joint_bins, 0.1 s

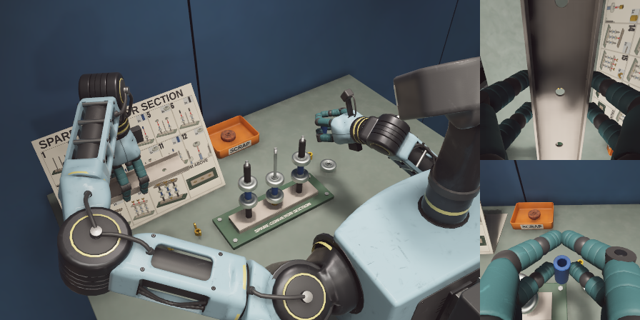R joints 20 25 -32 139 -4 -87 128, 509 -128 230, 90 6 -44, 7 -100 0, 0, tips 19 -5 131, 19 8 130, -19 16 131, -19 -13 131. L joints 126 60 -114 86 -73 98 29, 495 364 276, 0 0 -100, 100 9 0, 50, tips 18 33 131, 19 -33 131, -19 -33 131, -19 33 131. Torso joints 724. Base. Camera -211 439 941, 67 -31 -68, -45 -89 -4

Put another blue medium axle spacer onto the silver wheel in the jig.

142 117 122 123 125 116 127 0 128 128 128 128 128 128 128 128 128 128 128 128 128 128 128 128 128 128 128 80 128 128 128 128 128 128 128 128 128 128 128 128 128 128 128 128
